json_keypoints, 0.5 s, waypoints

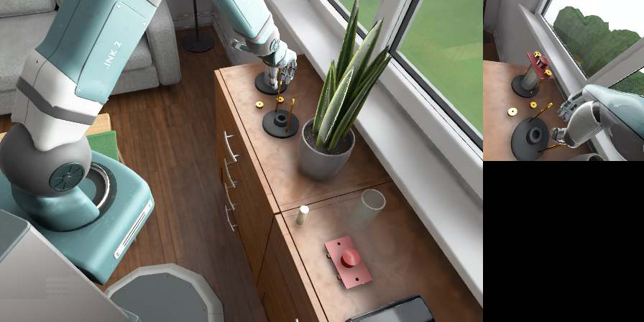R 652 -197 192, 4 -2 -100, 94 -35 4, 26, tips 15 26 124, 21 67 125, 4 68 126. Base. Camera -87 -353 810, 56 20 -80, 37 -93 3
{"arm": {"points": [647.8, -194.4, 312.1, 630.4, -188.8, 191.3, 673.8, -204.9, 193.2], "thumb": [15.3, 25.9, 124.0], "index": [21.0, 67.0, 125.1], "middle": [4.2, 67.5, 125.7]}, "base": [0.0, 0.0, 0.000]}

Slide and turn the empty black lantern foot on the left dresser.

{"arm": {"points": [676.7, -226.9, 327.1, 655.8, -220.0, 206.9, 699.1, -237.3, 207.4], "thumb": [15.3, 25.1, 124.1], "index": [21.0, 67.4, 125.2]}, "base": [-0.1, 0.0, 0.000]}
